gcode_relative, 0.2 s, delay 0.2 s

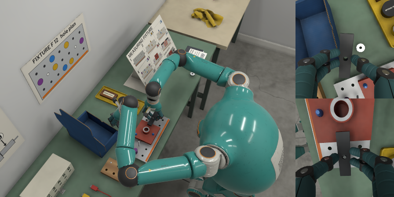R 423 45 75, -1 -1 -100, 100 -1 -1, 19, tips 0 -19 145, 12 17 146, -12 17 146. L 561 176 130, 40 -5 -91, -44 -88 -15, 19, tips 0 20 145, 12 -17 147, -12 -17 146. Base. Camera 81 766 1272, 28 -54 -79, -89 -45 -1

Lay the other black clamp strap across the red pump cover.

T1 G91 G1 X-0.1 Y0.6 Z-3.2 A0.0 B0.0 C0.0 S4.4
T2 G91 G1 X0.0 Y0.0 Z0.0 A0.0 B0.0 C0.0 S4.6
